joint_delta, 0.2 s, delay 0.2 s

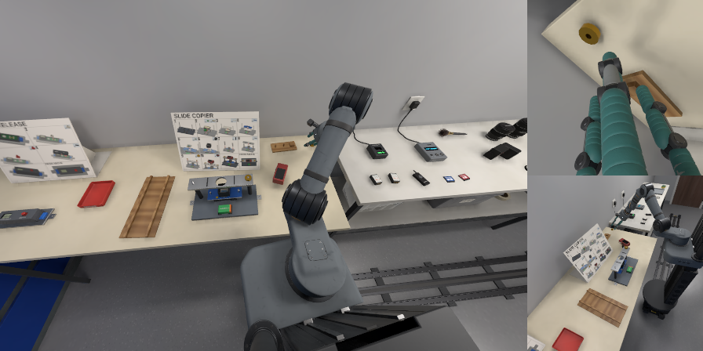R joints 6 38 44 101 63 31 -22, 666 -271 84, 58 4 -82, -82 5 -57, 50. Torso joints 795. Base. Head -13 54. Camera 12 151 760, 58 -14 -80, -23 -97 0

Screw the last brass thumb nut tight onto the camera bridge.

R519510577401527544390500 B500500500
